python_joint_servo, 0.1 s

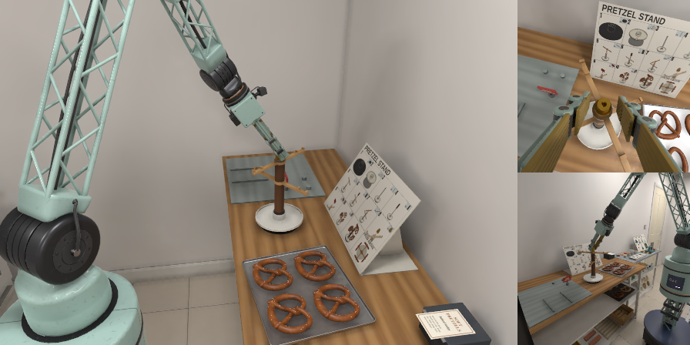R joints 37 26 120 -71 26 -69, 552 -562 306, 7 -56 -82, -99 -11 0, 52. Torso joints 155. Base. Camera -647 -336 862, 88 -11 -47, -14 -99 -2
arm.servo_j([0.640, 0.449, 2.099, -1.246, 0.451, -1.204])
arm.gripper.move(0.052)
torso.move(0.155)
base.move(0.000, 0.000, 0.000)

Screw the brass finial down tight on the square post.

arm.servo_j([0.636, 0.441, 2.102, -1.234, 0.455, -1.213])
